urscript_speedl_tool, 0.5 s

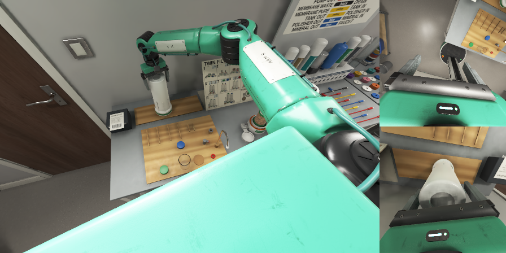R -170 521 616, 1 100 0, -83 1 -55, 107. L -419 201 115, 0 100 0, 90 0 43, 110. Base. Head -25 57. Camera 749, 0 84 55, 100 0 0

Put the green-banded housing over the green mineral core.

speedl(in_tool([0.001, 0.000, 0.003, -0.01, 0.00, 0.00]), a=5) # right
rq_move(99) # right
speedl(in_tool([0.000, 0.000, 0.000, 0.00, 0.00, 0.00]), a=5) # left
rq_move(0) # left
set_base([0.000, 0.000, 0.000])
set_head([0.00, 0.00])
